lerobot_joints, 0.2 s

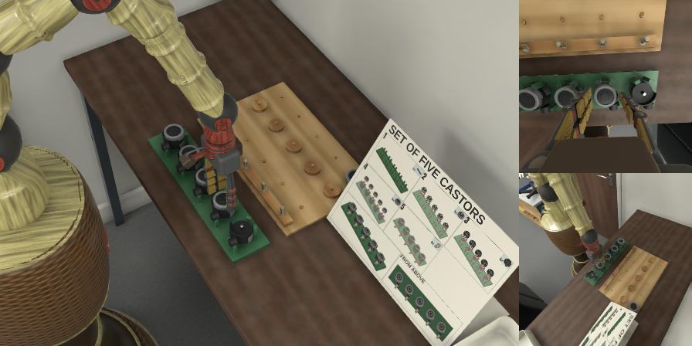R joints -4 11 45 102 1 23 -14, 482 31 76, 0 0 -100, 30 -95 0, 58. Torso joints 258. Base. Camera 314 -1071 1491, 14 62 -77, 97 -23 -1
{"j1.pos": -3.7, "j2.pos": 11.1, "j3.pos": 44.6, "j4.pos": 101.6, "j5.pos": 0.6, "j6.pos": 22.6, "j7.pos": -14.3, "grip.pos": 44, "t1.pos": 258.5, "forward.pos": 0.0, "left.pos": 0.0, "turn_left.pos": 0.0}

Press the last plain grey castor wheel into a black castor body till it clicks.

{"j1.pos": -3.7, "j2.pos": 12.3, "j3.pos": 42.8, "j4.pos": 99.2, "j5.pos": 0.5, "j6.pos": 25.6, "j7.pos": -14.3, "grip.pos": 47, "t1.pos": 258.5, "forward.pos": 0.2, "left.pos": 0.0, "turn_left.pos": 0.0}
